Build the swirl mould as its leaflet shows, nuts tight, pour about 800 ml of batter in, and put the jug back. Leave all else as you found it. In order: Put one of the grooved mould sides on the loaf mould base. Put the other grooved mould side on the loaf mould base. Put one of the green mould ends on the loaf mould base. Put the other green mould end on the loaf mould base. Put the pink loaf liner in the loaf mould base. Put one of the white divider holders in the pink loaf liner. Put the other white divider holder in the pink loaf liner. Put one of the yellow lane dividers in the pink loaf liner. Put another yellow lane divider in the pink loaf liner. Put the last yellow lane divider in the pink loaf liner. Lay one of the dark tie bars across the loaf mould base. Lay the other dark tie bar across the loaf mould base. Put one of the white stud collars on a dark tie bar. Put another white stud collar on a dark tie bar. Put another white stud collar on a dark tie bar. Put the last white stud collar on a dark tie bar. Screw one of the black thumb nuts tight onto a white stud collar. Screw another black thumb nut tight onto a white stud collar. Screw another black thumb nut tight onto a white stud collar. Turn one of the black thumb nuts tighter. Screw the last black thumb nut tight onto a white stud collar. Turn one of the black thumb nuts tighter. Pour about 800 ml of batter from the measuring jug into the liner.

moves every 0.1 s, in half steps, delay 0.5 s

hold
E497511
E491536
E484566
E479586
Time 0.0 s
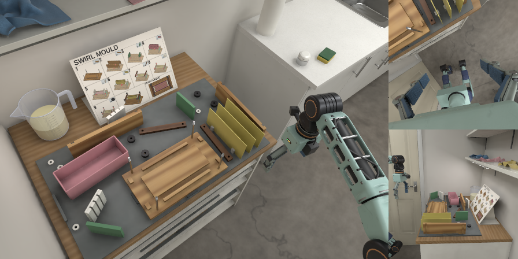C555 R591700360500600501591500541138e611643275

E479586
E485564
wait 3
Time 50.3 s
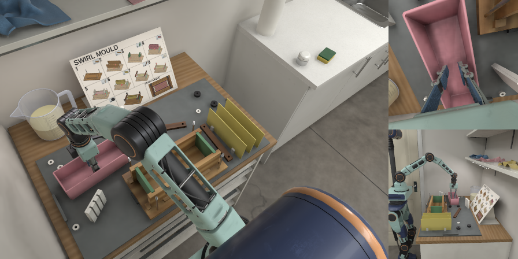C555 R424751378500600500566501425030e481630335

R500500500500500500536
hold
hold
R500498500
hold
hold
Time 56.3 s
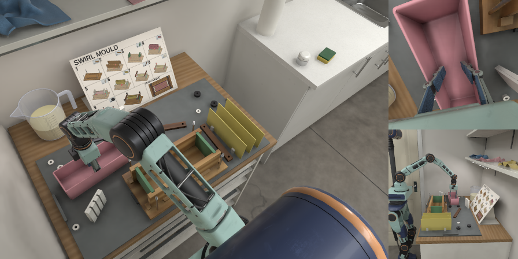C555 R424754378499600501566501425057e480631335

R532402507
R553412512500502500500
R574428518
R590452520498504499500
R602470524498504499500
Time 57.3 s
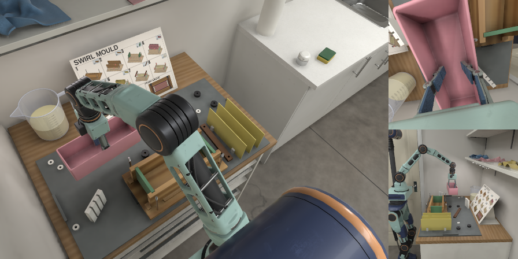C555 R440718381499600501565501424057e499609327

R603494522498504499500
R599502521501504498500
R584520518501504498500
R554542511
R525550506
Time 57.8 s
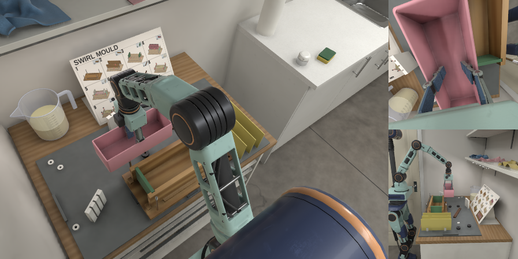C555 R468715387498600501562502422057e514601325

R508544503
R503524500
R501508498
hold
hold
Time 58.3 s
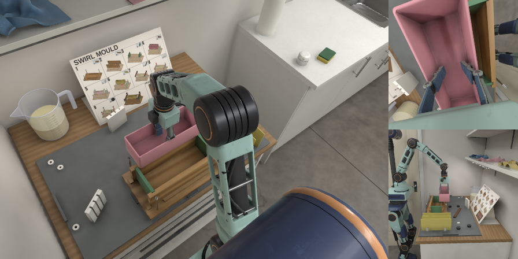C555 R492719392498600501560502420057e522599326

hold
hold
hold
hold
hold
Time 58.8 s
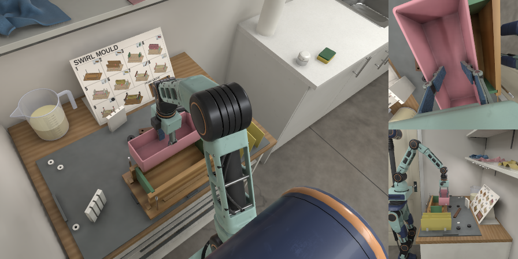C555 R493726392499600501560501420057e521601329

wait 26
R511498486
R524496468500502500500
R538496449
R544496441501502498500
R538500449
R527502463
R513506482
R505512494
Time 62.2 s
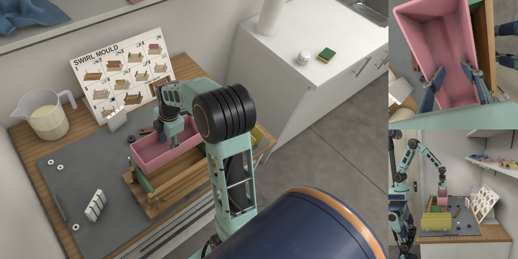C555 R496726388499600501559501419057e522600326

R501520498
R500528500
R500538500
R500548500
R500552500
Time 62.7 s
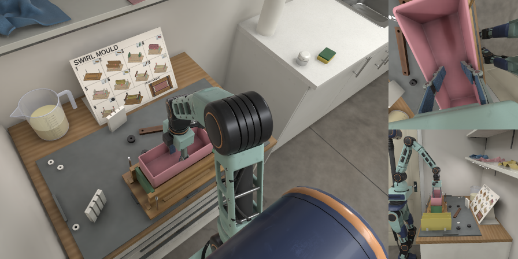C555 R504727378499600502559502419057e526595318

R500550500
R500538500
R500524500
R501518498
R500514500
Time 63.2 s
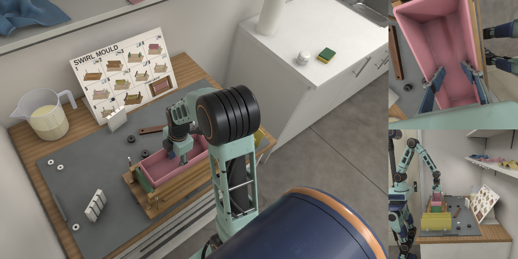C555 R504738378500600501559501419057e523599325

R500508500
hold
hold
hold
hold
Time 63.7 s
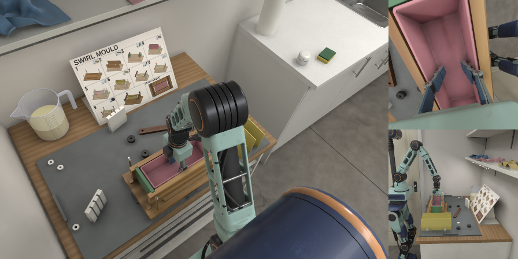C555 R504747378500600501559501419057e520603332

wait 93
R500504500498500499474
hold
hold
hold
hold
hold
hold
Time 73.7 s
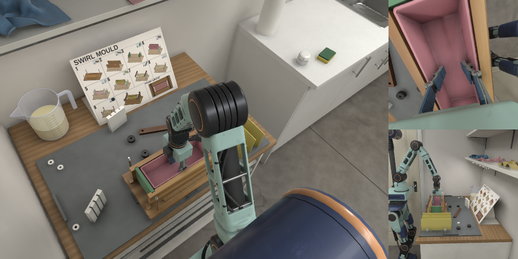C555 R504748378500600501559501419046e520604333

R500484500
R500464500
R498438499
R498418499e532464447
R497406498500498500500
R492406494500496500508
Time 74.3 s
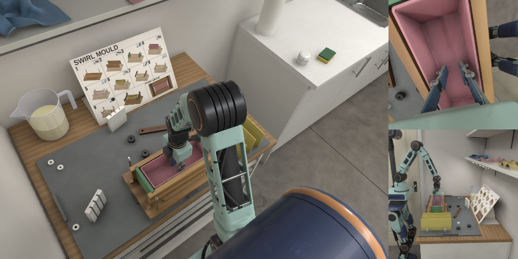C555 R504748378500600501559500419033e520603332

R467424481500492500500
R439448465498486499500
R419474455498480499500
R413494450498478499500
R409500448500478500500
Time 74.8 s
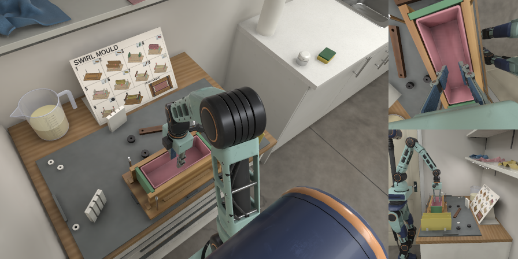C555 R503730378500600501559501419033e526596321

R411502449499478502500
R411502446499478502500
R411502446499478502500
R409500448500478500500
R413500450500478500500
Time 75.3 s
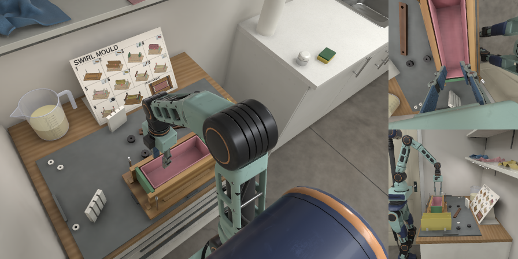C555 R487718368500600501570501429041e525593311

R409500448499476502500
R414502448499478502500
R414508448499478502500
R420516453500480500500
R441534466500486500500
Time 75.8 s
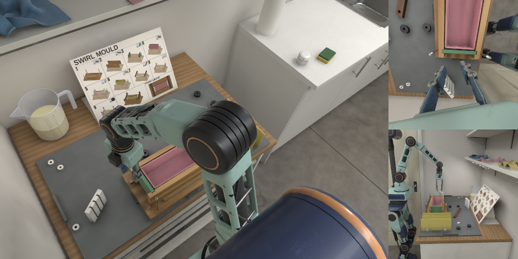C555 R463718354500600501583501444041e517594310

R466546479499492502500
R486544492499496502500
R496532499
R500518500
hold
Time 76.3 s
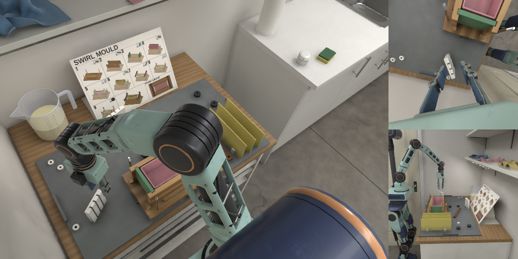C555 R439720341501600501593500463041e505599312

R500500500
hold
R500502500
R498510499500500503500
R498520499
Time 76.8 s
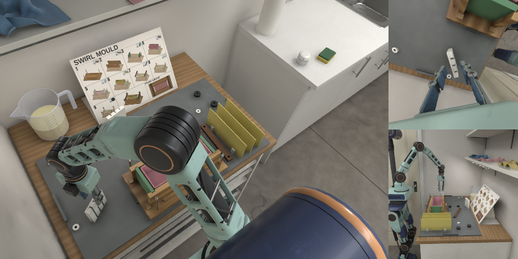C555 R434729338500600501594500467041e498604314

R500528500
R499530502
R500526500
R498520499
R500510500
hold
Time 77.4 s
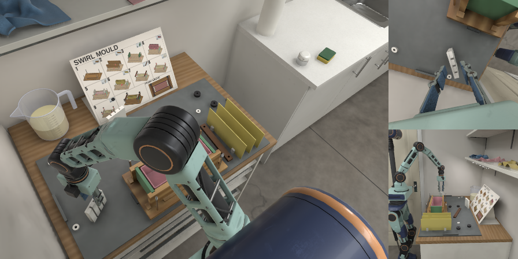C555 R434731338499600501594501467041e497604315

hold
R500500500499500502460
R500500500499498502460
R500500500500500500460
hold
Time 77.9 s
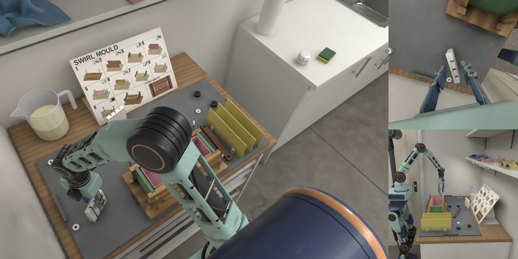C555 R434737338499600501594501467041e494607316

hold
hold
hold
hold
hold
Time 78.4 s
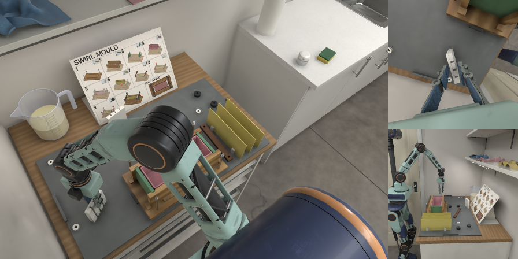C555 R434737338498600500594502467021e495607316

hold
R500484500
R500464500500498500500
R506440502500496500500e536476492
R515424506500492500500
R536422519500478500500
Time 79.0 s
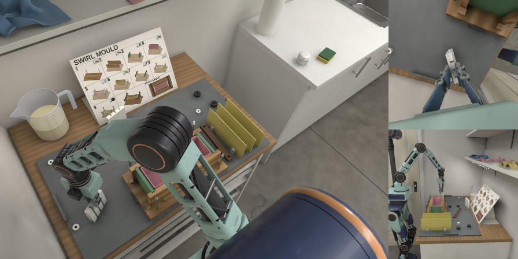C555 R434737338499600500594501467015e495607316

R557428530500464500500
R574442538498456499500
R582450541498452499500
R582456541500450497500
R582456541501450498500
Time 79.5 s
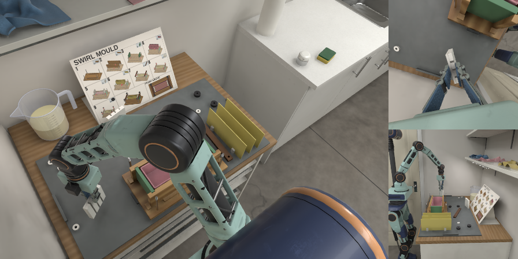C555 R435726339498600501595502470015e502602314

R583454542501448498500
R583456542501448498500
R579466541500450497500
R571480538500456497500
R550510527501468498500
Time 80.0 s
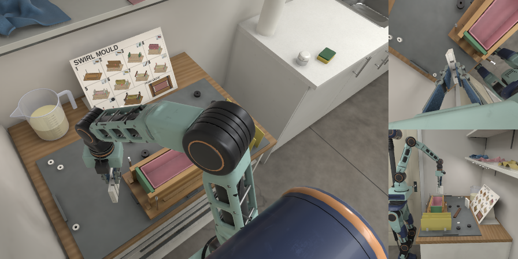C555 R454710348498600500600502510015e520594309

R528536513501482498500
R511544506501492498500
R503534502
R500518500
R500504500
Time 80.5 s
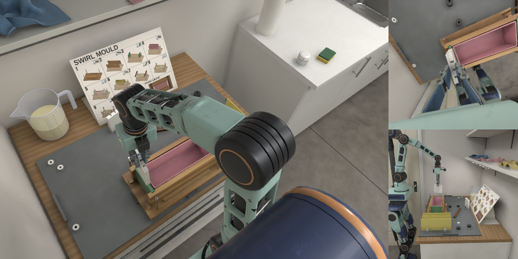C555 R476700359498600500585501553015e531590302

hold
hold
R503500502499502502500
R504504505
R503510502
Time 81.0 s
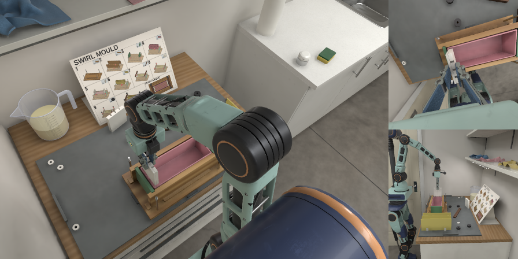C555 R480709361499600501580500560015e530591305

R502514501
R500522500
R500530500
R500542500
R500548500
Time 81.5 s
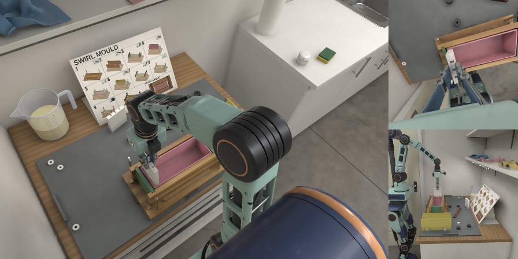C555 R481709362498600500581501559015e530591306

R498548499
R498542499
R498534499
R497524498
R497518498
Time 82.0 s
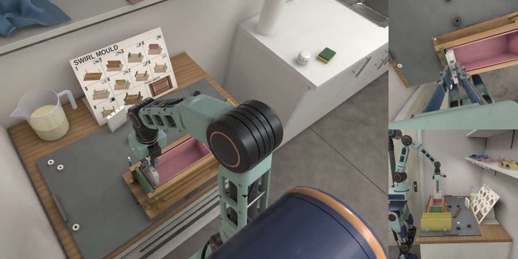C555 R481718362499600500581501559015e528592310

R498516499
hold
hold
hold
R498502499498500499515
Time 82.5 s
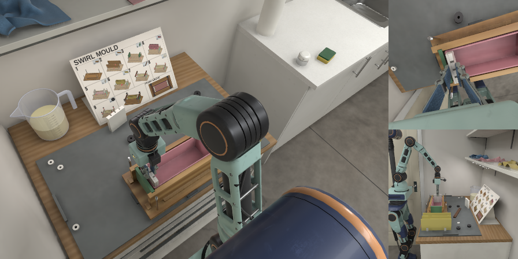C555 R480728361498600500581501559015e524595317

hold
R500502500
hold
hold
hold
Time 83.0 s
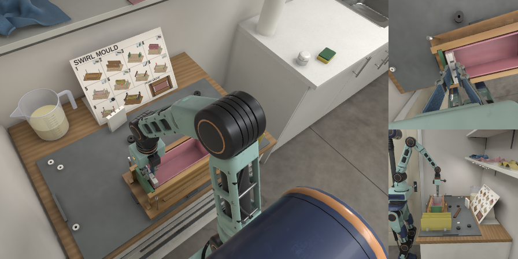C555 R480729361498600500581501559015e523595318

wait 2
R500482500
R499462502
R496442505502504501500
R488434516502510501512
R473444543506522499500
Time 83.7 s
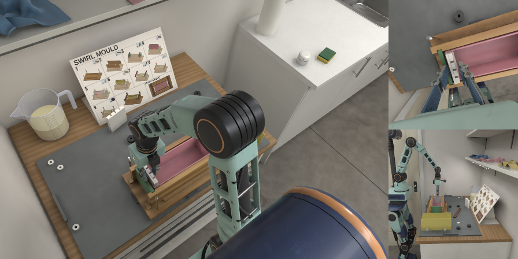C555 R480729361499600500581501559030e523596318

R460468567508536499500
R450490585511544498500
R446502589514546498500
R444506588516548499500
R443506590517548500500
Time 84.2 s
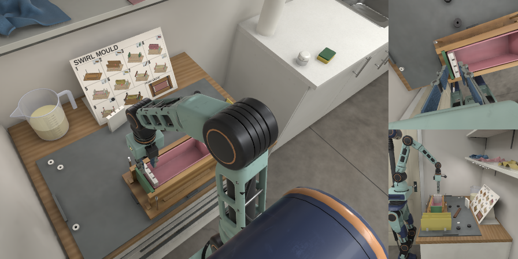C555 R478716364498600501584501555034e526593312

R444506593516548499500
R444506593516548499500
R445506591517548500500e438556543
R445506591517548500500
R444506593517550500500
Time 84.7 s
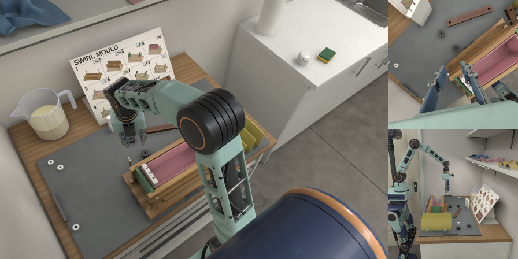C555 R465714386502599512599496516042e516599322

R443508590516548499500
R450510580516542499500
R455514574514538501500
R463526557512530501500
R473544543507522500500
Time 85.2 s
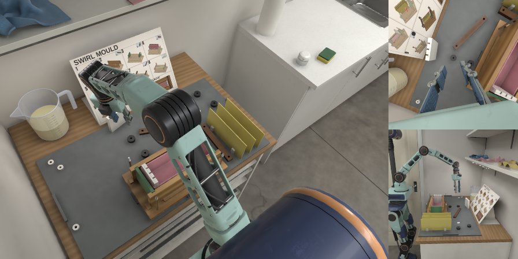C555 R450715411511597522595496470042e499614334

R485550526506512499500
R493544512
R498526503
R499510502502500501500
hold
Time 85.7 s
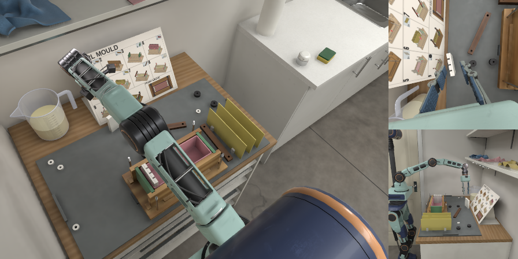C555 R438720430521594526579499438042e482642345

hold
hold
R503510500
R504522501
R503532502
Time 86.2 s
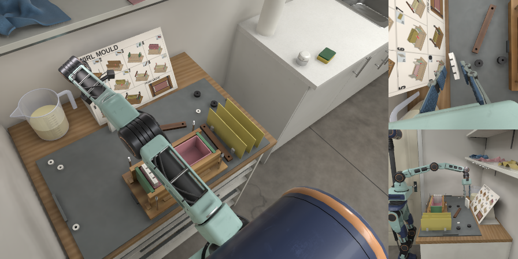C555 R437728433522594526576501435042e479653348

R502534501
R502528501
R500522500
R500514500
hold
hold
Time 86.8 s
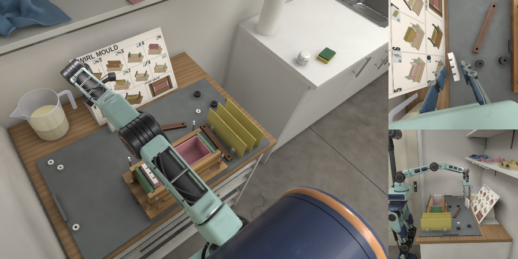C555 R437732433522594526576501435042e479654349

R500498500502500501460
R500500500500500500460
R500500500500500500460
R500500500500500500464
hold
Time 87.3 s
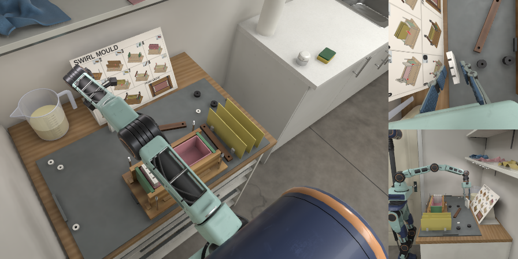C555 R438737433522594526576501435042e479655349

hold
hold
hold
hold
R500500500
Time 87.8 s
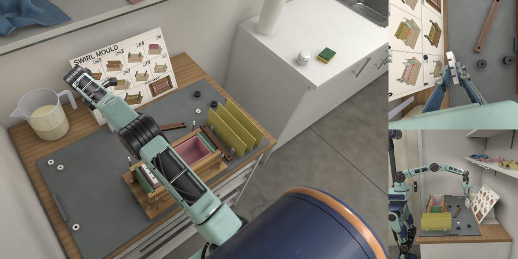C555 R438737433521594527576501435016e479655349

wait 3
R500480500
R501458498500498500500
R511432496500496500500
R522420491500490500500
R542432484500482500500
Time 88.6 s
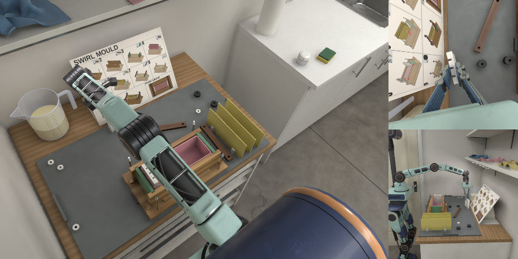C555 R438737433521594527576501435015e479655349

R564452475498474499500
R578466468498470499500
R589468464498464499500
R597472457498460499500
R602472454498458499500
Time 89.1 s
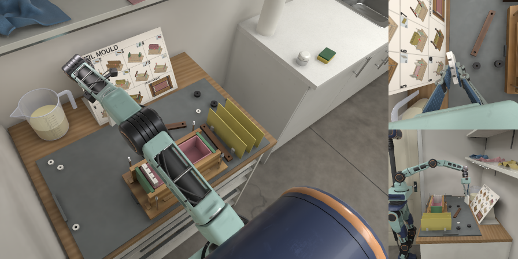C555 R441722432520594529580502440015e482644346

R601474455497460498500
R599476457497460498500
R598476458497460498500
R598472458497458498500
R601472458498458499500
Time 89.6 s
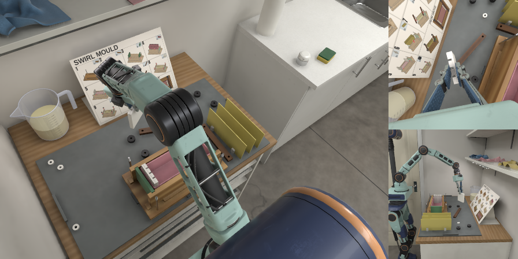C555 R463713422509593535595502470015e500613334

R598474458497458500500
R599474457498458499500
R597472457498458499500
R597474457498458499500
R594480460498458499500
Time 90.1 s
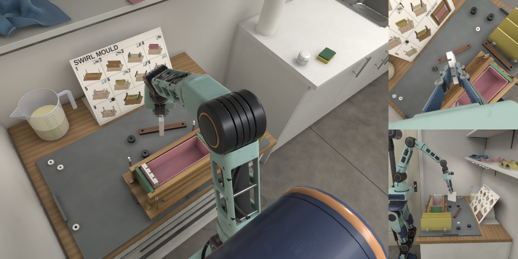C555 R490706410496593536600500509015e524596320

R579500467498464499500
R557528477498474499500
R532548487498486499500
R514548495498494499500
R503530500
